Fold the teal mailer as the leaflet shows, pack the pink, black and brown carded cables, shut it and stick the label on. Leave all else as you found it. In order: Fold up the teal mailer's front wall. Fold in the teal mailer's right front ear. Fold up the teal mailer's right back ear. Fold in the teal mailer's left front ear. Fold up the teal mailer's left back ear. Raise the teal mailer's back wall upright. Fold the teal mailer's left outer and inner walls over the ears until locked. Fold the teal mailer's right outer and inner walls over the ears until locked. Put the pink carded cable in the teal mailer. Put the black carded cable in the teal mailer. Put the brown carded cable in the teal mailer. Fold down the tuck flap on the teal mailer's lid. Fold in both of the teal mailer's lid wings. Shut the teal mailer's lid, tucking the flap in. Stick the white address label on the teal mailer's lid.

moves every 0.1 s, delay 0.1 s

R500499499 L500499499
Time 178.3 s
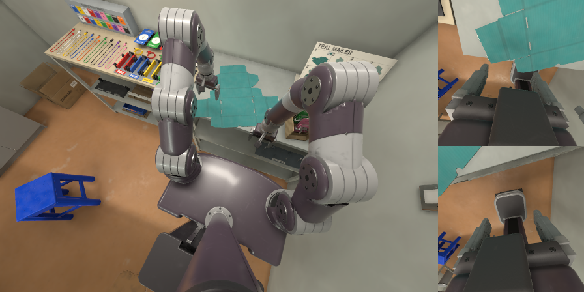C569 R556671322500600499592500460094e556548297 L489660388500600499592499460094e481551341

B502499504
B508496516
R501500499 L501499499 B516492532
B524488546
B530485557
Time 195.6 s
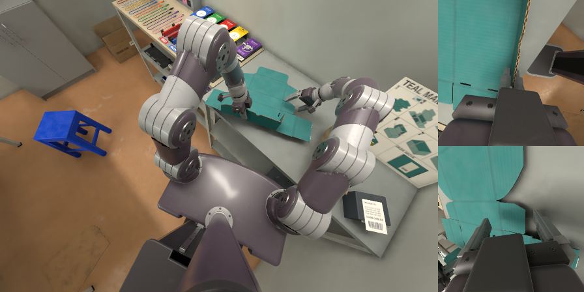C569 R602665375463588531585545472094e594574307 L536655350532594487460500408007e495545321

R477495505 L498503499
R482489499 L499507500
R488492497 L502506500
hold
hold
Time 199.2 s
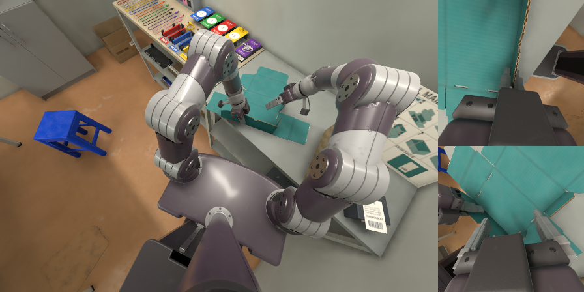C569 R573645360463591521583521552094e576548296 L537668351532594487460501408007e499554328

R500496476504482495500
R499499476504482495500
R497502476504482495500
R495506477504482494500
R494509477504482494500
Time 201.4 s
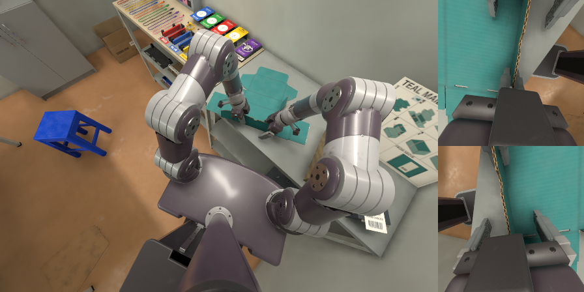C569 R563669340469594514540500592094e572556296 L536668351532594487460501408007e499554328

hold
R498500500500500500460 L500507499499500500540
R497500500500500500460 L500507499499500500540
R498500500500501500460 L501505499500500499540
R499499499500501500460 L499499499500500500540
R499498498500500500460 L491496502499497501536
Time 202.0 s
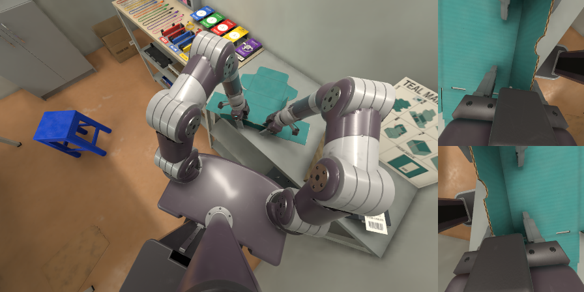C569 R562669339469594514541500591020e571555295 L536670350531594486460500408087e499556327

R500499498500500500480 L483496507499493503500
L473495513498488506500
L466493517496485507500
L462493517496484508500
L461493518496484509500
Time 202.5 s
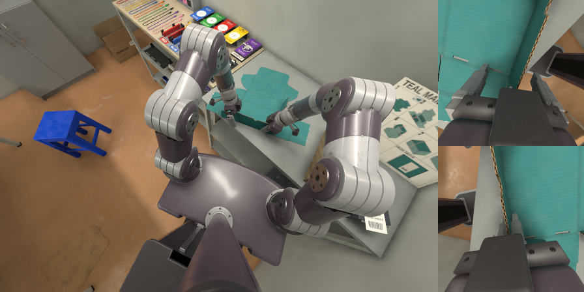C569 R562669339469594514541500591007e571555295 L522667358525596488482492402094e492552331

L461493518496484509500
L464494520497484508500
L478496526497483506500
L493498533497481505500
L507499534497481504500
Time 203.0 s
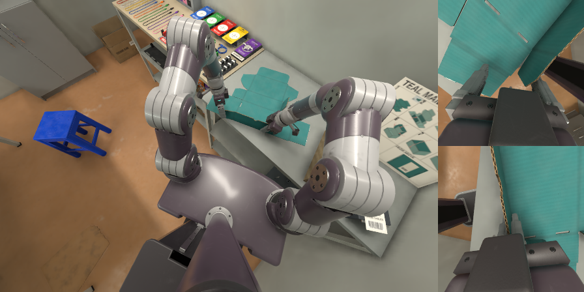C569 R562669339469594514541500591007e571556295 L508664371518598487515484402094e487553337

L516500530497481503500
L525500518497481502500
R499500498500498500500 L530500505498481502500
L530499490498481502500
L526499479497481502500
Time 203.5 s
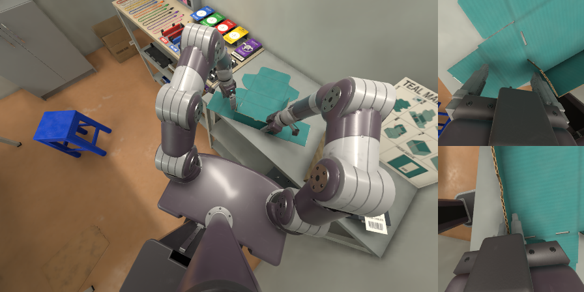C569 R562669339469594514541500591007e571555295 L521665378517598487549480415094e494558340

L518500475497481502500
L509500475497481502500
L503500476497481502500
L499500477496481502500
L497499480496481502500
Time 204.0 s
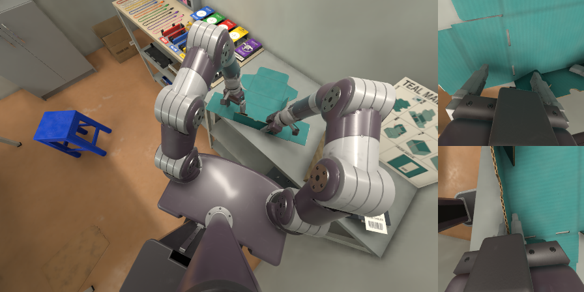C569 R562669339469594514540500592007e571556295 L526665366517598488577479439094e497554334

L496499485497482502500
L500497500498489499500
L505494515500496496500
L507490531501499494500
R500499500 L507488540501499493500
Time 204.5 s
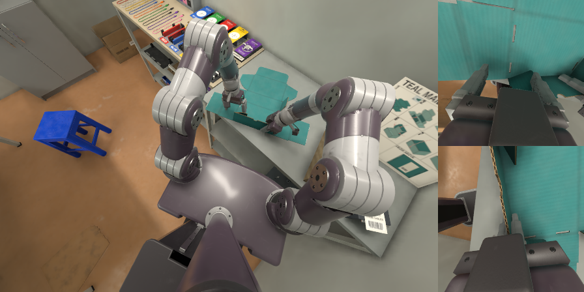C569 R562669339469594514540500592007e571556296 L527663369522597489586475455094e495554335

R500495499 L505487545502499492500
R500489499 L503486546503499491500
R500483499 L501485545503499491500
R499478498 L501487544502498491500
R499476498 L503497542502498491500
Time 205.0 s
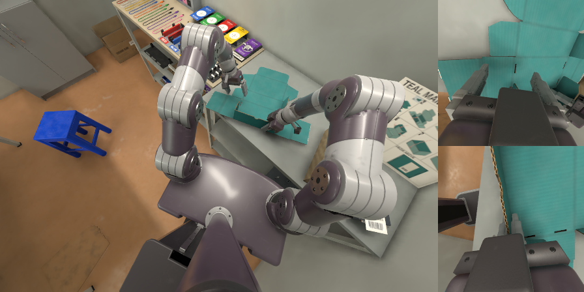C569 R562663339469594514540499591007e570551292 L529656394537592492582463456094e491562345

R500477499 L506508537503498492500
R500482499 L508519522503498492500
R500487499 L510525507503499493500
R500493499 L517519496502499496500
L524507489
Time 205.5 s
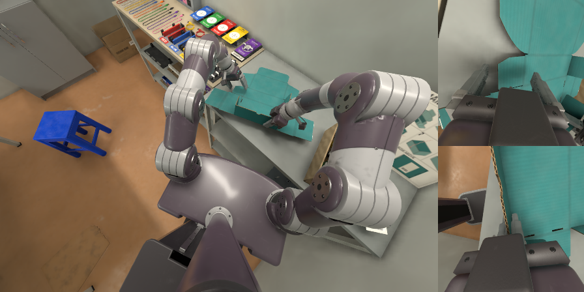C569 R562654339469594514540500591007e569546288 L534665404549587495578454457094e491574351

R500504498 L520496486
R500510498 L512488486
R499517500 L506481484
R499523501 L504478482
R500524500 L507479482
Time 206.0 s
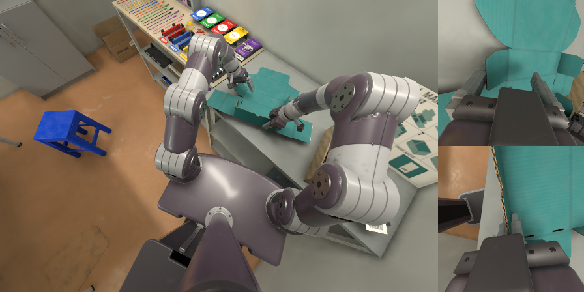C569 R562662339468594514540500592007e570550292 L541658397549587496578455457094e494566346

R500521499 L512481484
R500515499 L518484486
R500510499 L522489488
L526497490
L528505492
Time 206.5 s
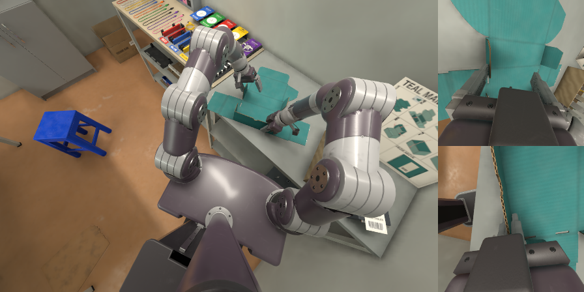C569 R562669339469594514541500591007e571556295 L551652390548587496578455457094e499561341

L527514496
L525520499
L519521501
L513520501
L506513500
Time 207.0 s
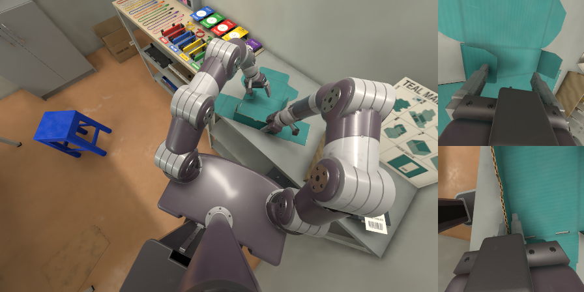C569 R562669339469594514541500591007e571556295 L562662389548588495578455457094e506571343

L501506500
L496500503502499502500
L490496507504499506500
L484493511506498509500
L480491514508497512500
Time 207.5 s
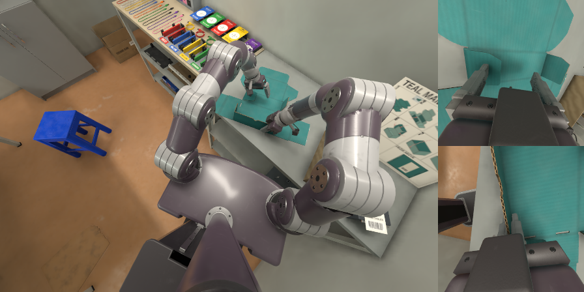C569 R562669339469594514540500592007e571556295 L559663392541591501582463456094e507570343

L478492516509496514500
L477495517509496514500
L477497518509497514500
L477499517508497513500
L481500514507497511500
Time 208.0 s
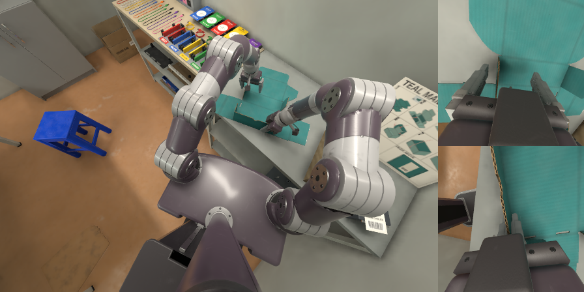C569 R562669339469594514540500592007e571556295 L547661402518597517590491458094e507567341

L486499510506497508500
L493499505
L498499501501500502500
hold
hold
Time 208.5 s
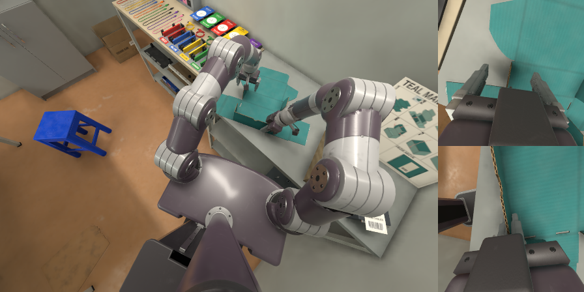C569 R562669339469594514540500592007e571556295 L544661405510597522591500459094e508567341

L499499499
hold
R499499498
R499499497 L499499499
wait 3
L501499497499500500460
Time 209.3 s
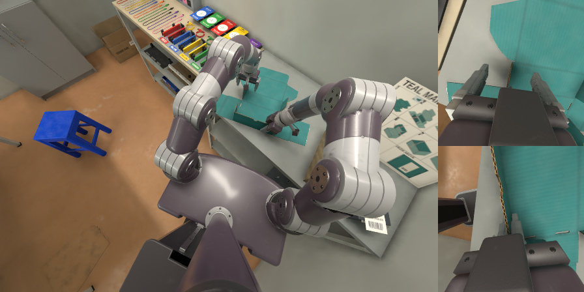C569 R562669339469594514540500592007e571555295 L544661405510597522591500459094e508567341

L502499496499500501460
L501499496499500501460
L500499498499500500460
L500499499500500500460
L499499498500500500477
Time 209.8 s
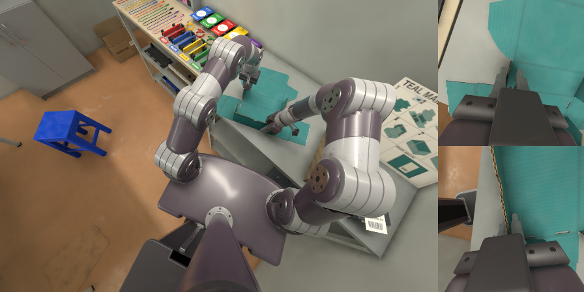C569 R562669339469594514540500592007e571555295 L544661404509597521591501459012e508567341

L498496495
L496492491
L494487484496500501500
L491485476492500503500
L489486470488501504500
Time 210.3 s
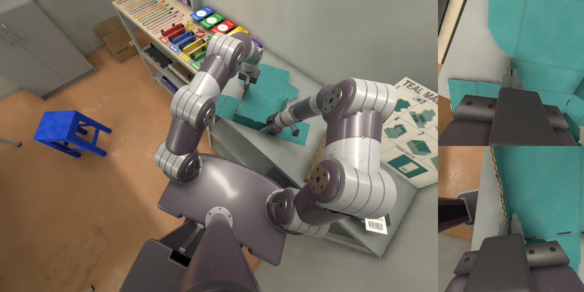C569 R562669338468594514540500592007e571555294 L542656399507598519592501461003e507562338

L488490467486502505500
L488496466484502506500
L488500467483502507500
L488505467486503506500
L488509468490503504500
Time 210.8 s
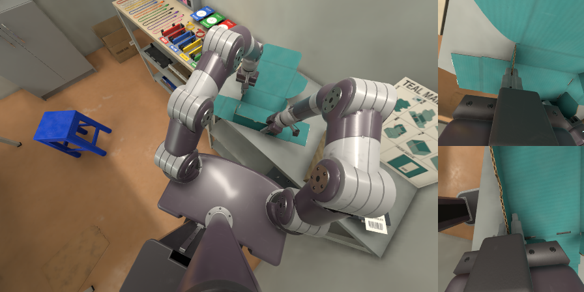C569 R562669337468594512539502592007e571555295 L536654386499600500592500461003e505558336

L491510474499503500500
L493511480508503497500
L495512484510502496500
L496513487509502496500
L497512490508502497500
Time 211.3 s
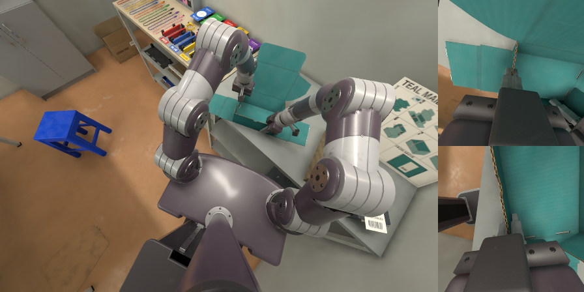C569 R562669338468594513540501592007e572556296 L533658379507598516592500461002e503551330

R502499505 L499512493506502497500
R507499510 L505509500502502499500
R514499516 L512507508
R522499524 L520507516498501501500
R528499530 L526506522
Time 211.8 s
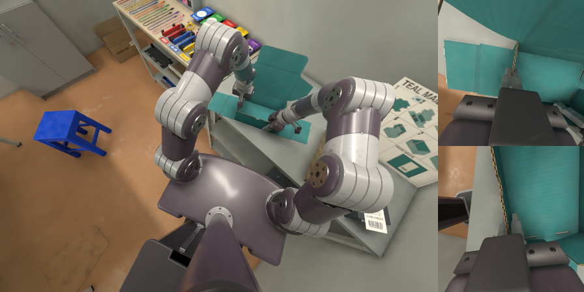C569 R568669343468594512539501592007e575558299 L537659383510596525592500461002e505552330

R530499533 L529506525
R530499532 L529505525498501501500
R524499526502500499500 L523505519498501501500
R517499519 L516505513
R509499511 L508505505
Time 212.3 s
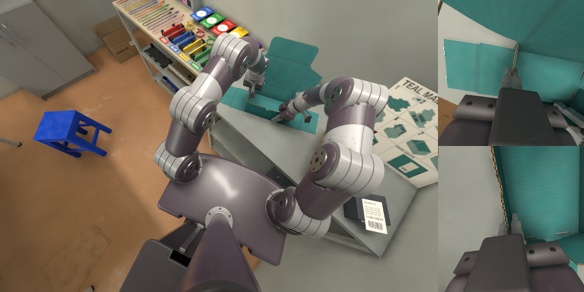C569 R581669356467594512539501592007e581565304 L550659395510596524592500461002e511562335

R503499506
R500499503501501499500
R500499503
hold
L499505497499501501500
L499506496503501499500
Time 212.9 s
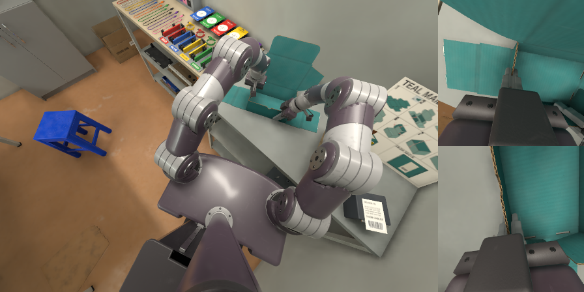C569 R581669357467594513539501592007e582566305 L551660396511596525592500461002e512563336

L498507495508501497500
L497507494510500497500
L497506494509500497500
L497507494501501500500
L497509494492501504500
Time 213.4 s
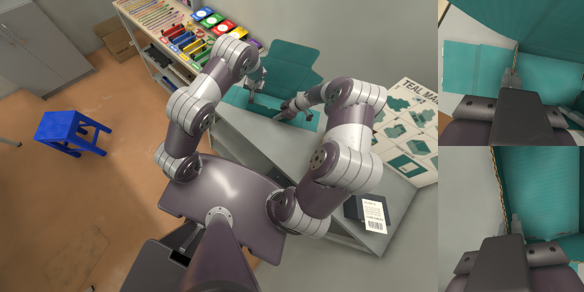C569 R581669357467594512538501592007e582566304 L550661394515592537592500461002e511560332

L498509496487500506500
L499509495485500506500
L499507496490501504500
L499505497
hold
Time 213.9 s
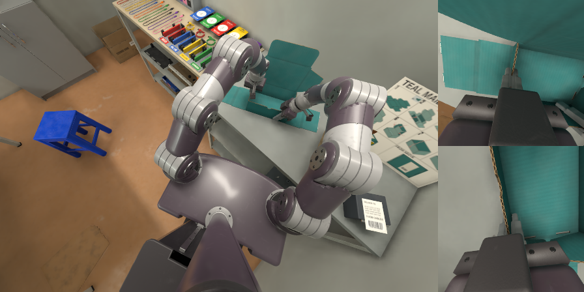C569 R581669357467594513539501592007e582566305 L550661394510596524592500462002e512562336

hold
R500499503501501499540
R500499503501501499540
R500499501500501499524
hold
R501496499501502499500
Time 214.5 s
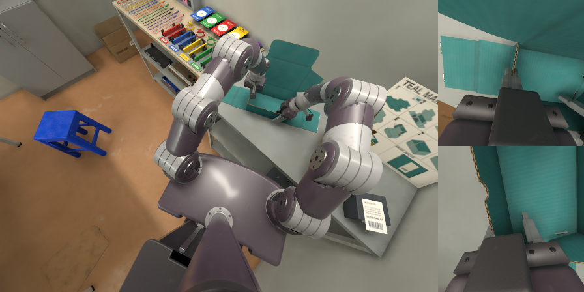C569 R582669358468594513539500592049e582566304 L550661394510596524592500462002e512562335

R501492498501506500500
R503486496500511500500
R505480495500515500500
R505477494500517500500
R505477494500518501500
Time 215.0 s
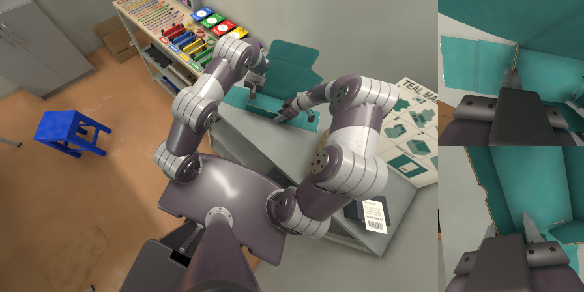C569 R583662356472594520556499583048e580557299 L550661394510596524592500462002e512562335

R505477494500518501500
R506476495500518500500
R507476496500518500500
R510478499500518501500
R513481503500518501500
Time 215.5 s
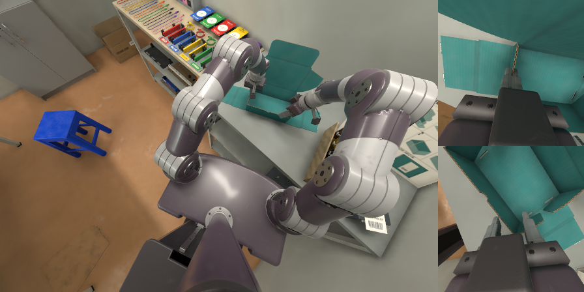C569 R587650354480594529581499559048e578547290 L550661394510596524592500462002e512562336

R516485508500518500500
R518491512500518500500 L499505497498501501500
R519497514500518500500
R518502515500518500500
R516507514501518500500 L499505497
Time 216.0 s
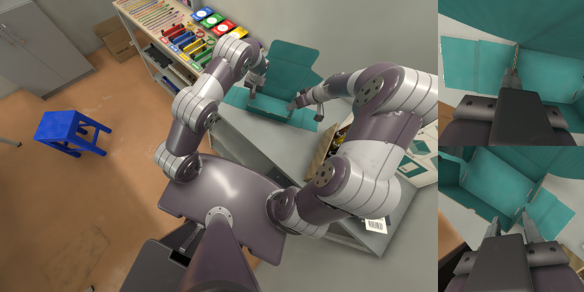C569 R596645359490594534596499528048e579547291 L550661394510596524592500462002e512562335

R513513512501518500500
R509518509501518500500
R505522506501518500500
R501523503500518500500
R500524501500519500500
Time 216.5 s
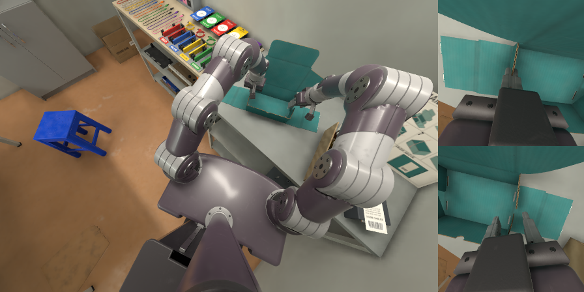C569 R601654365502593536600500495048e580553298 L550661393510596524592500462002e512562335

R500525500500519499500
R499523500501517500500
R499519500501515500500
R501516503501511500500
R503511508500506500500
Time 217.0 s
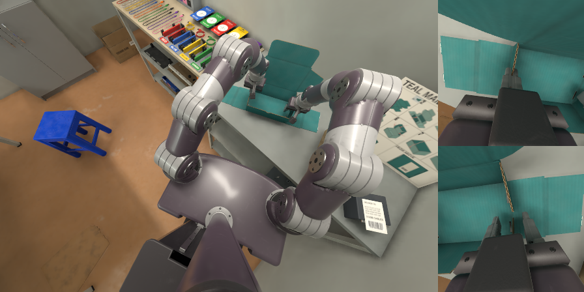C569 R601666365513593534594500465048e578559304 L550661393510596524592500462002e512562335

R505508512
R505507513
R504506509
R502504503
hold
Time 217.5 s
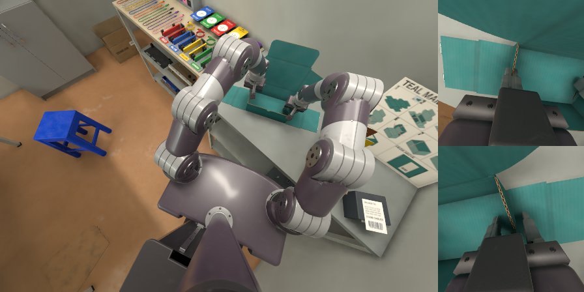C569 R604670371514593533592500461048e580564307 L550661393511596524592500461002e512562335

R500502499
hold
R500502499501500500460
R500502499501500500460
R500502498501500500460
hold
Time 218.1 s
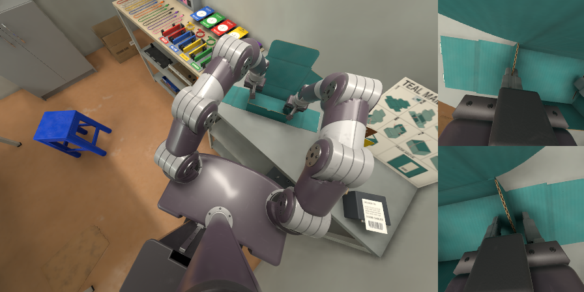C569 R604670371514593533592500461048e580565308 L550661393511596524592500461002e512562335

hold
R500502499
R500502499501500499475
L499505497
hold
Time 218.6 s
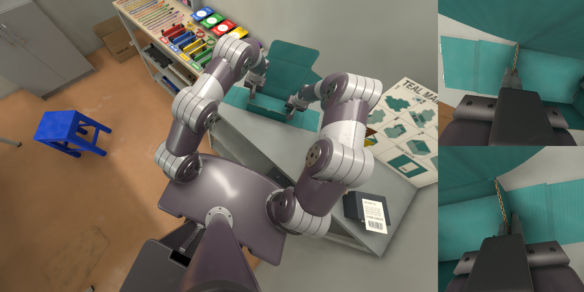C569 R604670371514593533592500461007e580565308 L550661394511596524592500461002e512562335

hold
hold
hold
R500502498501500500510
hold
hold
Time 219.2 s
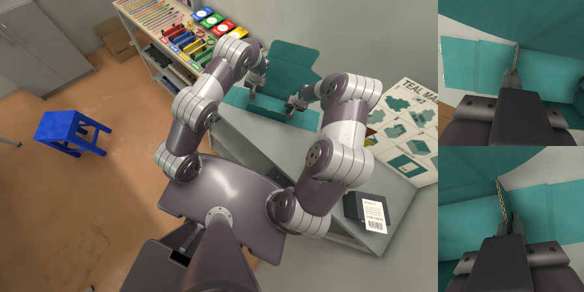C569 R603670371514593533592500462016e580564308 L550661393511596524592500461002e512562335

hold
R500500498
R500496497
R500492497
R500489498
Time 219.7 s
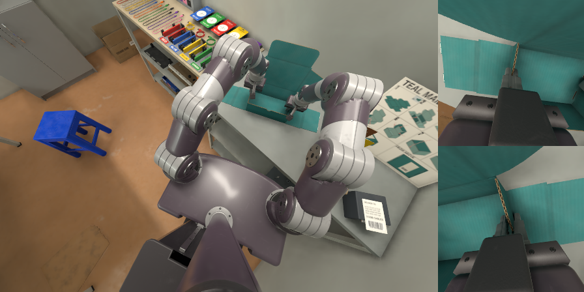C569 R603669371514593534592500462016e579563307 L550661393510596524592500462002e512562335

R499491498
hold
R500499499
hold
hold
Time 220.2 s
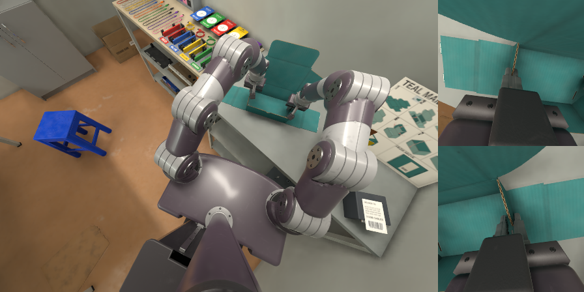C569 R603666370514593534592500462016e579561306 L550661393510596524592500462002e512562335

hold
R500499499500500500497
hold
R500499500500500500497
hold
R499500500500500500497
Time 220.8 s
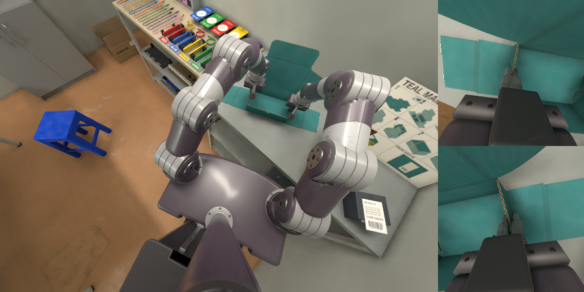C569 R603666370514593534592500462011e579561306 L550661393510596524592500462002e512562335

hold
R500500499500500500497
hold
hold
hold
hold
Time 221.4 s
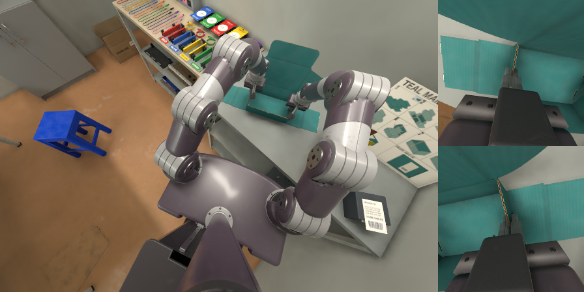C569 R603666370514593534592500462006e579561306 L550661393511596524592500461002e512562335

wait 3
R500501500
R500503500
R501507501
R502511503
R502514503
R501516502498500500500
R501516502
